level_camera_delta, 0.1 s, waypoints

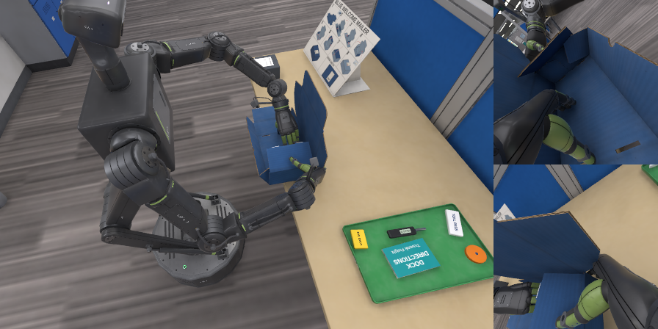R 157 794 578, -28 36 89, 92 37 14, 92, tips 17 -7 124, 21 99 125, 4 100 125, -13 101 122, -28 100 105. L 95 868 741, 7 100 0, -24 2 97, 96, tips 16 8 124, 21 -102 125, 4 -102 125, -13 -104 122, -28 -101 104. Base. Camera 1664, -6 81 58, 100 7 0

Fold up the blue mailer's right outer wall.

R501503502499499500498t497502500i500500500m499499500r500499500l500500500 L501491509501500501499t498500500i499500501m500500501r500501500l500499500 B500500500
